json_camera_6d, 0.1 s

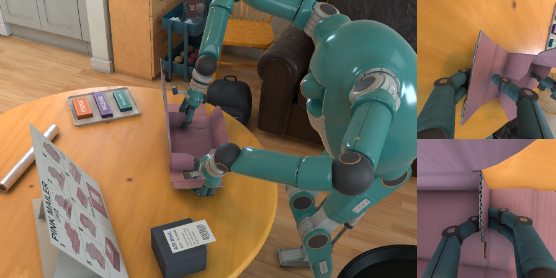R -91 -50 1640, -36 83 41, -19 -50 84, 0, tips 0 -7 144, 12 9 145, -12 7 141. L -32 123 1346, -35 33 88, -24 -94 26, 22, tips 0 18 146, 12 -20 147, -12 -21 147. Base. Camera 970, 4 -80 -60
{"right": {"position": [-0.091, -0.050, 1.640], "rotation": [-0.912, -0.228, -0.342, -0.191, -0.502, 0.844], "gripper": 0.000, "thumb": [0.000, -0.007, 0.144], "index": [0.012, 0.009, 0.145], "middle": [-0.012, 0.007, 0.141]}, "left": {"position": [-0.032, 0.123, 1.346], "rotation": [-0.907, 0.120, -0.403, -0.239, -0.935, 0.260], "gripper": 0.022, "thumb": [0.000, 0.018, 0.146], "index": [0.012, -0.020, 0.147], "middle": [-0.012, -0.021, 0.147]}, "base": [0.000, 0.000, 0.000]}

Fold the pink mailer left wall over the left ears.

{"right": {"position": [-0.090, -0.036, 1.657], "rotation": [-0.919, -0.213, -0.333, -0.185, -0.512, 0.839], "gripper": 0.000, "thumb": [0.000, 0.005, 0.139], "index": [0.012, 0.001, 0.142], "middle": [-0.012, 0.005, 0.143]}, "left": {"position": [-0.033, 0.124, 1.349], "rotation": [-0.947, 0.038, -0.319, -0.139, -0.944, 0.299], "gripper": 0.015, "thumb": [0.000, 0.012, 0.146], "index": [0.012, -0.019, 0.147], "middle": [-0.012, -0.020, 0.147]}, "base": [0.000, 0.000, 0.000]}
